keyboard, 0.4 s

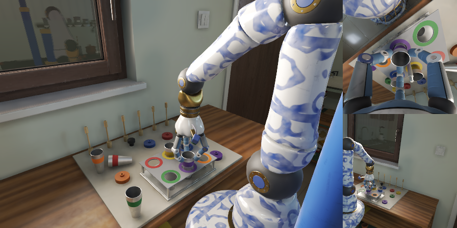R 56 411 571, 0 100 0, -92 0 40, 38, tips 0 -26 146, 24 14 146, -23 14 147. Base. Camera 522, 0 42 91, 100 0 0

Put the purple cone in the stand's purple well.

> f8 thumb 0 -3 1 index 4 2 1 middle -4 1 1
